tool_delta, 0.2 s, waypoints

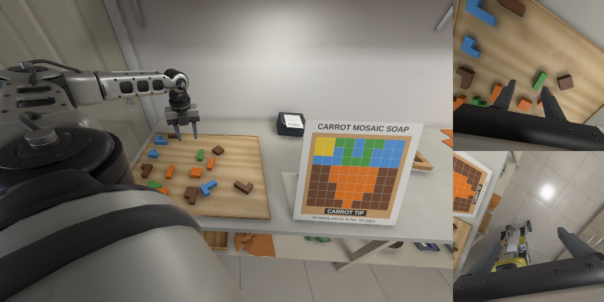R 414 101 -58, 0 100 0, 66 0 -75, 110. L -151 383 509, 1 100 0, 98 -1 22, 50. Base. Head 49 42. Camera 495, 0 67 74, 100 0 0

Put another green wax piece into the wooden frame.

R501501501500500500500 L500501500500500500500 B469499548 E499500
